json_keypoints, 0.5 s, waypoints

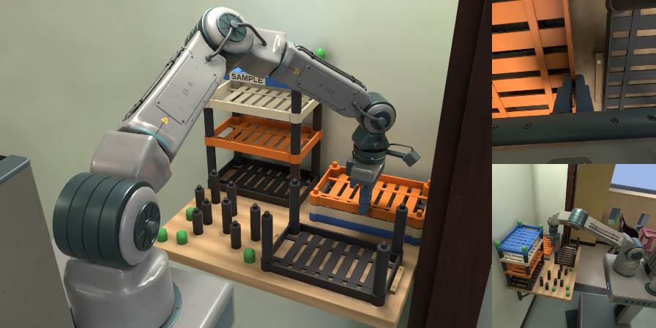R 567 -262 827, -1 1 -100, -100 8 1, 4. Base. Camera -438 -396 1473, 81 33 -47, 37 -93 -3
{"arm": {"points": [567.7, -262.8, 947.4, 578.8, -263.1, 827.3, 554.5, -261.1, 827.5]}, "base": [0.0, 0.0, 0.000]}

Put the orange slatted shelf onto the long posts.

{"arm": {"points": [537.7, -256.0, 1030.1, 547.0, -256.2, 910.0, 527.1, -254.6, 910.1]}}
